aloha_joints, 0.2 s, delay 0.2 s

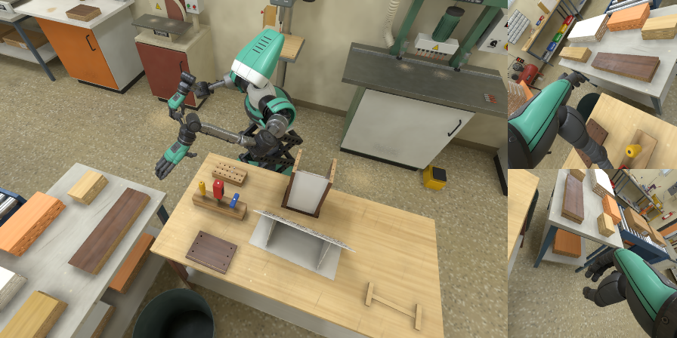R joints 74 24 -33 112 45 -108 31, 537 -82 225, 4 0 -100, 95 31 3, 16, tips 15 31 125, 24 62 126, 6 62 125, -10 40 66, -21 39 59. L joints 123 45 -74 61 -109 91 -158, 650 362 359, -2 1 -100, -98 -19 2, 96, tips 15 37 106, 22 -129 107, 4 -130 108, -13 -131 105, -31 -125 83. Torso joints 175. Base. Camera 683 1072 1209, -29 -53 -80, -89 45 3
[2.150, 0.788, -1.290, 1.062, -1.894, 1.597, -2.749, 1.00, 0.015, 0.037, 0.106, 0.022, -0.129, 0.107, 0.004, -0.130, 0.108, -0.013, -0.131, 0.105, -0.031, -0.125, 0.083, 1.292, 0.420, -0.581, 1.949, 0.780, -1.887, 0.549, 0.16, 0.015, 0.031, 0.125, 0.024, 0.062, 0.126, 0.006, 0.062, 0.125, -0.010, 0.040, 0.066, -0.021, 0.039, 0.059, 0.175, 0.000, 0.000, 0.000]

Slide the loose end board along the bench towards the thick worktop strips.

[2.111, 0.811, -1.324, 0.853, -1.972, 1.480, -2.801, 1.00, 0.014, 0.036, 0.106, 0.021, -0.129, 0.108, 0.004, -0.130, 0.108, -0.013, -0.131, 0.105, -0.031, -0.126, 0.083, 1.293, 0.420, -0.581, 1.949, 0.780, -1.887, 0.549, 0.16, 0.015, 0.031, 0.124, 0.024, 0.062, 0.126, 0.006, 0.062, 0.125, -0.010, 0.040, 0.066, -0.021, 0.039, 0.060, 0.175, 0.000, 0.000, 0.000]
